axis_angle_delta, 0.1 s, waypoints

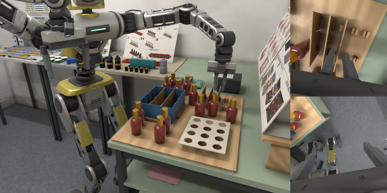R 318 -249 270, 0 0 -100, 0 -100 0, 110. L 530 316 97, 0 0 -100, 93 37 0, 20. Base. Camera 960 -537 478, -66 62 -42, 69 72 -3

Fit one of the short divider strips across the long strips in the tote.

right position: 0.0 0.0 0.0
left position: 0.0 0.0 -1.5; rotation: -0.04 -0.26 -0.97 0.3
base: 0.0 0.0 0.0
